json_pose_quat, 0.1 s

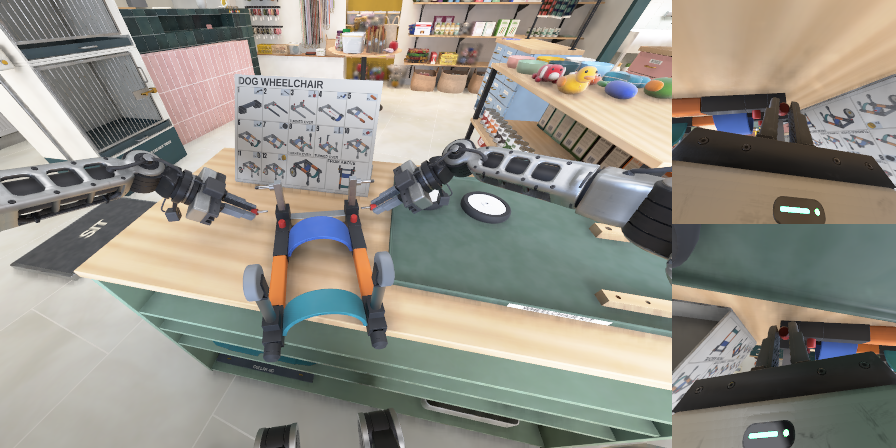R 562 -170 37, 20 70 -68, -96 1 -26, 14. L 567 146 47, 17 -72 -67, 96 -2 27, 15. Base. Head -7 43. Camera 122 -10 405, 72 -9 -69, -12 -99 0
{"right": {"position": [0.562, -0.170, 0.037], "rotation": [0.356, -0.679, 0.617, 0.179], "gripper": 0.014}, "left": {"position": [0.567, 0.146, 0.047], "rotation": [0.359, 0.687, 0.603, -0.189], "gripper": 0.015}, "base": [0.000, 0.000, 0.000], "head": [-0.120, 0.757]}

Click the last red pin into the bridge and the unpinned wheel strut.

{"right": {"gripper": 0.000}, "left": {"position": [0.568, 0.141, 0.037], "rotation": [0.360, 0.687, 0.602, -0.188], "gripper": 0.000}}
